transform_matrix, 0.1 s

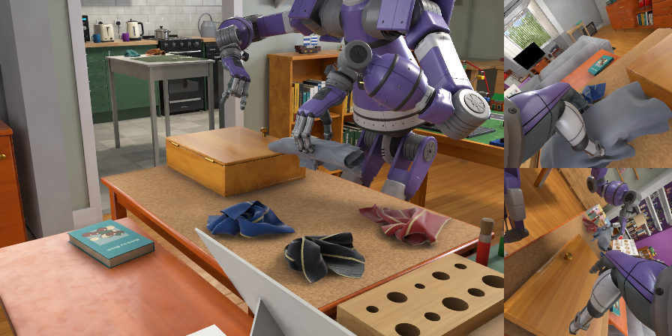R 382 -209 967, 34 0 -94, 0 100 0, 70, tips 15 -12 123, 15 102 125, 7 44 76, -10 40 70. L 442 231 938, 0 0 -100, -100 3 0, 60, tips 17 2 124, 21 -74 125, 4 -72 126, -13 -70 122. Base. Camera 1199 1093 1239, -54 -79 -30, -83 56 -1
right matrix: -0.940 -0.003 0.340 0.382 -0.003 1.000 -0.001 -0.209 -0.340 -0.002 -0.940 0.967; gripper: 0.070; thumb: 0.015 -0.012 0.123; index: 0.015 0.102 0.125; middle: 0.007 0.044 0.076; ring: -0.010 0.040 0.070
left matrix: -0.034 -0.999 0.000 0.442 -0.999 0.034 0.003 0.231 -0.003 0.000 -1.000 0.938; gripper: 0.060; thumb: 0.017 0.002 0.124; index: 0.021 -0.074 0.125; middle: 0.004 -0.072 0.126; ring: -0.013 -0.070 0.122
base: 0.000 0.000 0.000

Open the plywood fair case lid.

right index: 0.015 0.106 0.123; middle: 0.006 0.043 0.074; ring: -0.010 0.040 0.066
left matrix: -0.034 -0.999 -0.002 0.442 -0.999 0.034 0.003 0.231 -0.003 0.003 -1.000 0.939; gripper: 0.045; thumb: 0.016 -0.022 0.124; index: 0.021 -0.062 0.123; middle: 0.004 -0.065 0.124; ring: -0.013 -0.066 0.121
